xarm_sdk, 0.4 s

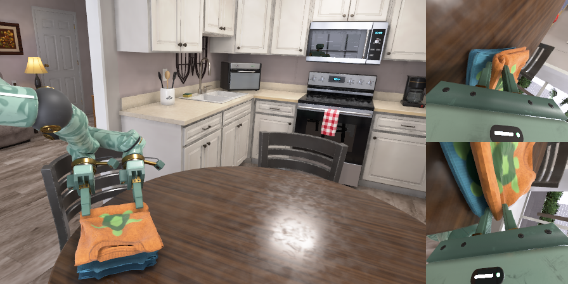R 354 -24 981, 0 -74 -68, 0 -68 74, 24. L 493 -31 983, -1 -74 -67, 0 -67 74, 24. Base. Camera 410 -789 1419, 35 88 -30, 93 -36 4
right.set_servo_cartesian([354.3, -23.9, 981.4, 132.5, -0.1, 0.0])
right.set_gripper_position(185)
left.set_servo_cartesian([492.6, -30.6, 982.7, 131.8, 0.3, -0.3])
left.set_gripper_position(182)
base.move(0.0, 0.0, 0.0)

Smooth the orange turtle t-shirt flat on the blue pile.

right.set_servo_cartesian([354.1, -27.7, 985.5, 132.5, -0.1, 0.0])
right.set_gripper_position(309)
left.set_servo_cartesian([492.7, -35.0, 986.3, 131.9, 0.3, -0.3])
left.set_gripper_position(306)
